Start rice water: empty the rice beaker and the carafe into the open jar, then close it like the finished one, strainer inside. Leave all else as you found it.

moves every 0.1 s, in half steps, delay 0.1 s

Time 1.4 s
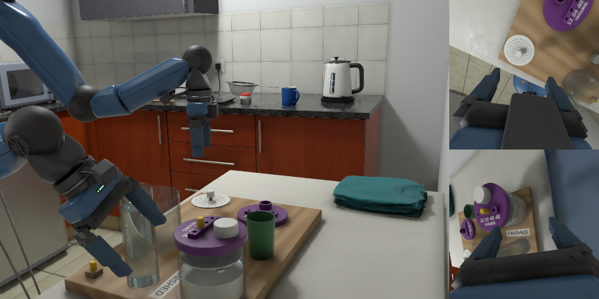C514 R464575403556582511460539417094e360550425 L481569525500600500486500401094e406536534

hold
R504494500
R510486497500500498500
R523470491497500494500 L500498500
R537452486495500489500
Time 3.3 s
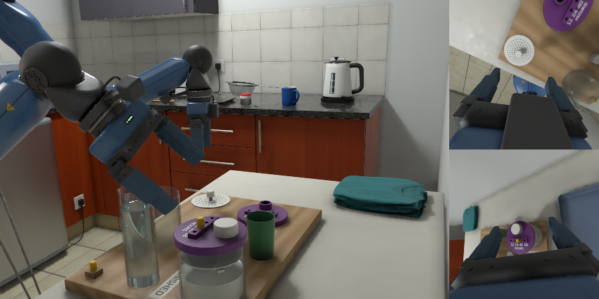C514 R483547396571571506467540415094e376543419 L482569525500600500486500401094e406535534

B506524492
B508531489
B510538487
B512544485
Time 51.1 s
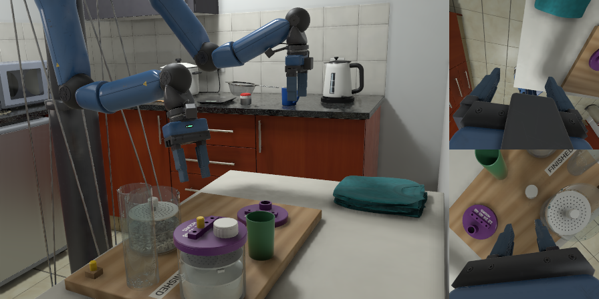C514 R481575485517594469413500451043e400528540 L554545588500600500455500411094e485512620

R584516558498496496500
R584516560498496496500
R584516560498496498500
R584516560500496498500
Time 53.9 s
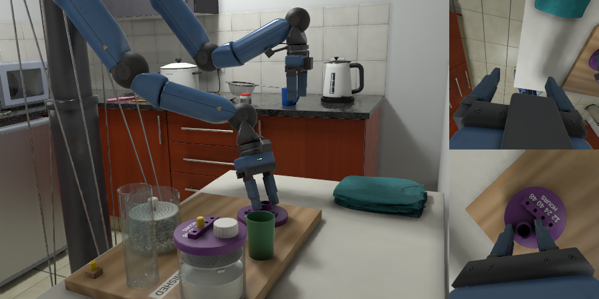C514 R521601504521592467416500446043e436515537 L554545588500600500455500411094e485512620

hold
hold
hold
hold
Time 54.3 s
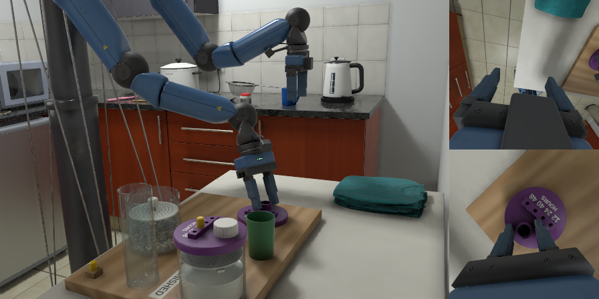C514 R521601504521592467416500446043e436515537 L554545588500600500455500411094e485512620

R500500500500500500465
hold
hold
hold
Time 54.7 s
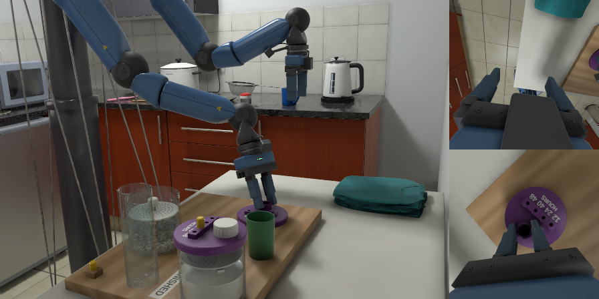C514 R521601504521592467416500446030e436515537 L554545588500600500455500411094e485512620

hold
hold
hold
hold
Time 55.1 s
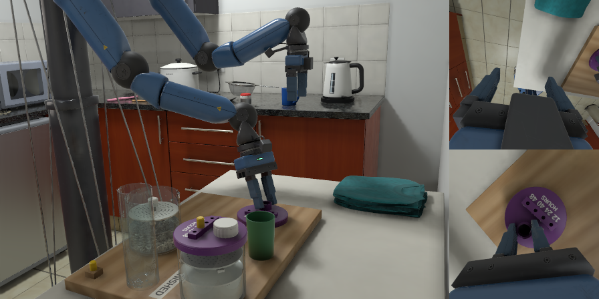C514 R521601504521592467416500446030e436515537 L554545588500600500455500411094e485512620

hold
R502502502
hold
hold
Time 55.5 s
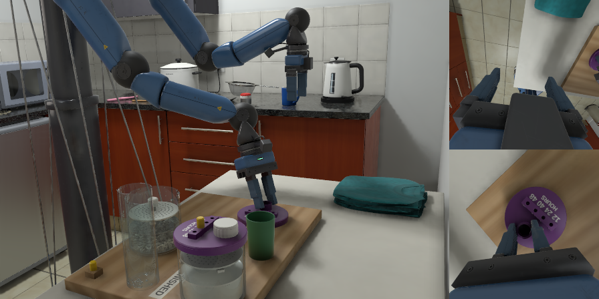C514 R521601504521592467416500446030e437515537 L554545588500600500455500411094e485512620

hold
R500490500
R498472498
R489446495
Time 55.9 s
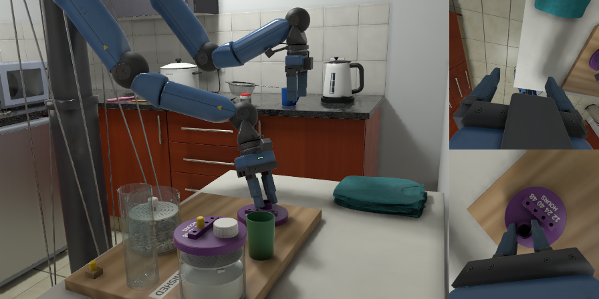C514 R521599504521592467416500446030e436515537 L554545588500600500455500411094e485512620

R477426491
R464414484
R451410480500500500500
R447410476
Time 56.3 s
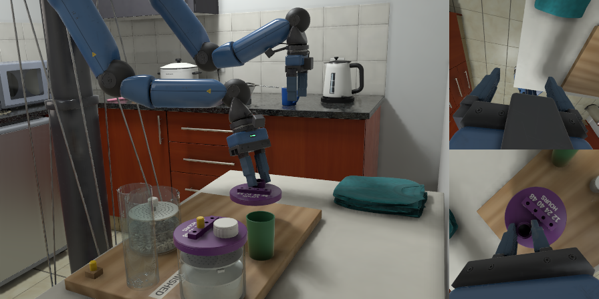C514 R516583502522592467416501446030e427520538 L554545588500600500455500411094e485512620

R443414475
R430434468
R417456462
R408478459500500500500
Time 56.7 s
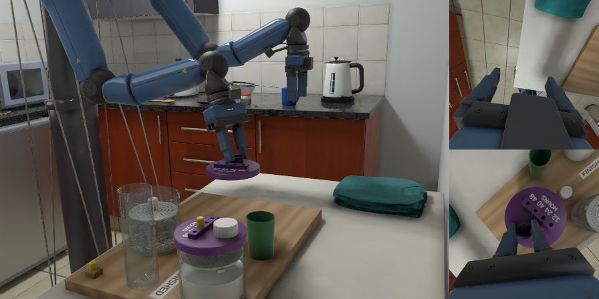C514 R502567496522592468416501446030e415525538 L554545588500600500455500411094e485512620

R404494457
R407500461
R419500465
R443500475
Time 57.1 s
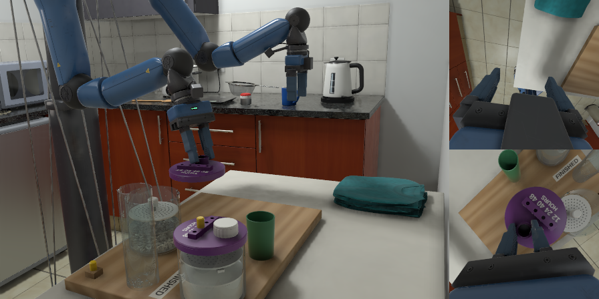C514 R481565487522592468416501446030e400528541 L554545588500600500455500411094e485512620

R466500484
R485500494
hold
R500500500
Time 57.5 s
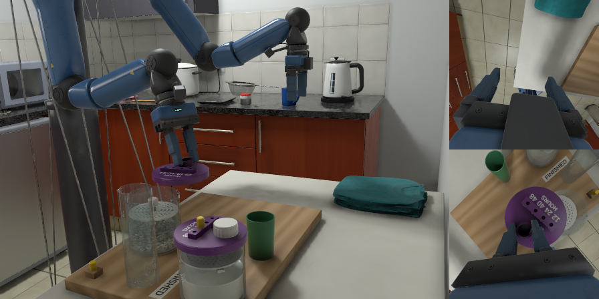C514 R475565484522592468416501446030e395529543 L554545588500600500455500411094e485512620

hold
R498498498
R491500495
R483500490
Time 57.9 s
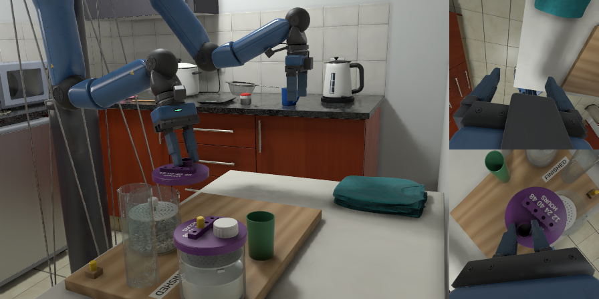C514 R475565484522592468416501446030e395529543 L554545588500600500455500411094e485512620

R465502478
R450502468
R446504466
R448506468
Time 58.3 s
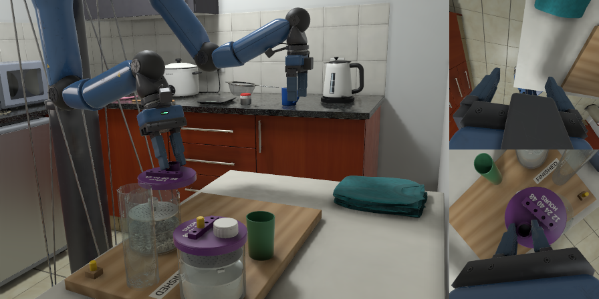C514 R466566478522592468416501446030e392529544 L554545588500600500455500411094e485512620

R465514478
R483522490
R496524498
R500520500
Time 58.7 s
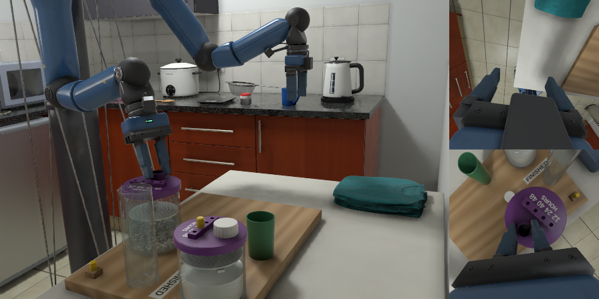C514 R460570474522592468416501446030e389529546 L554545588500600500455500411094e485512620

R500516500
R500514500
R498514500
R498510500
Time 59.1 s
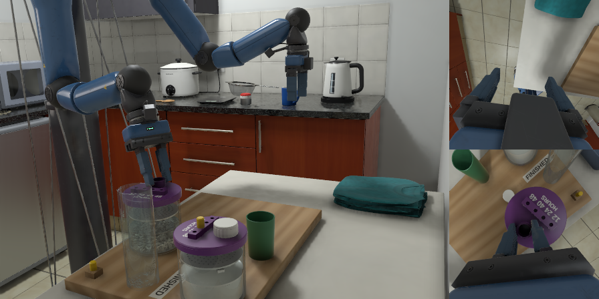C514 R460574474522592468416501446030e388529547 L554545588500600500455500411094e485512620

R500506500
hold
R500504500
hold
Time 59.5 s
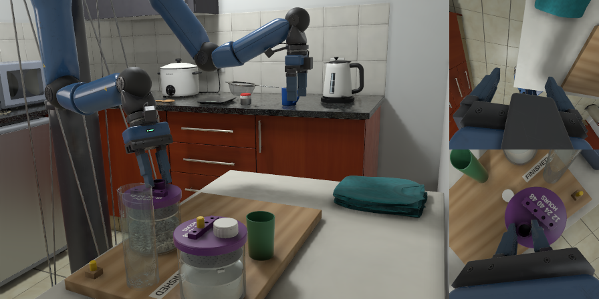C514 R460574474522592467416500446030e388529547 L554545588500600500455500411094e485512620

hold
hold
hold
R500510500
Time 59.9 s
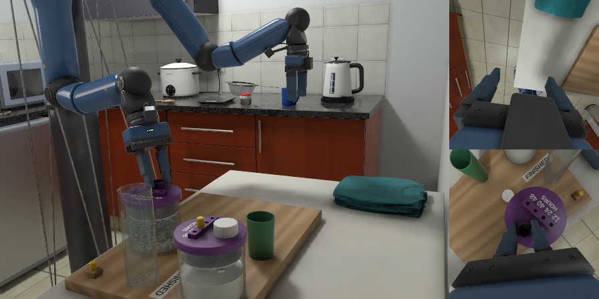C514 R460574474522592467416500446030e388529547 L554545588500600500455500411094e485512620

R500516500
R500524500
R500532500
R498538500
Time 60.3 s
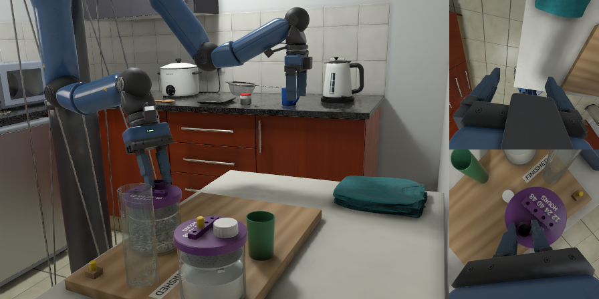C514 R460574475522591466416500446030e388529547 L554545588500600500455500411094e485512620

R498542498
R498542498
hold
hold
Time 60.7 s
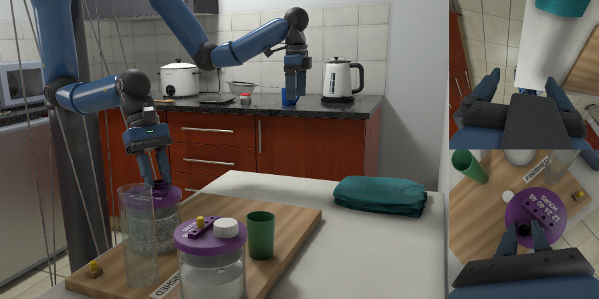C514 R460575475523591465415501447030e388529547 L554545589500600499455500411094e485512620

hold
R500530500
R500520500
R500508500
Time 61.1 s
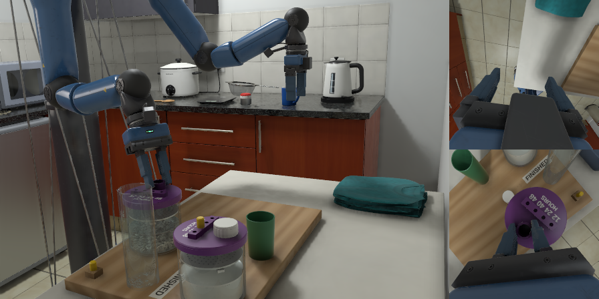C514 R460575475523591465415500447030e388529547 L554545589500600500455500411094e485512620

R498498500
R500496500
hold
hold
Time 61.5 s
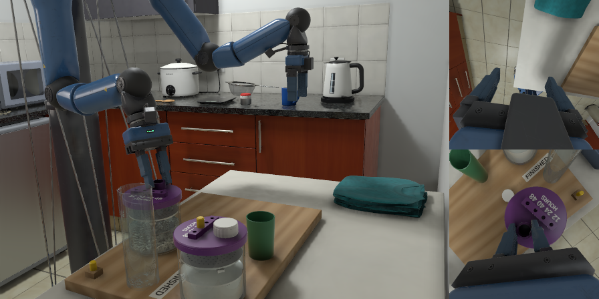C514 R460575474521592467416500446030e388529547 L554545588500600500455500411094e486512620

hold
R500496500
hold
R500500500500500500500
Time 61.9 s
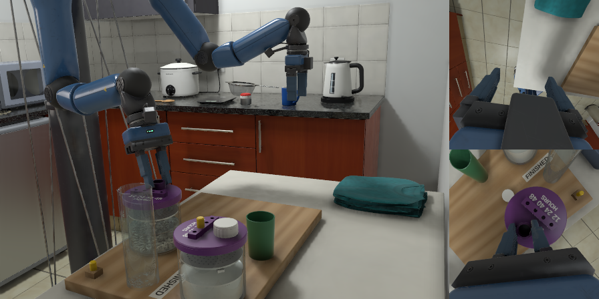C514 R460575474522592467416501446030e388529547 L554545588500600500455500411094e485512620

hold
hold
hold
R500500500500500500500
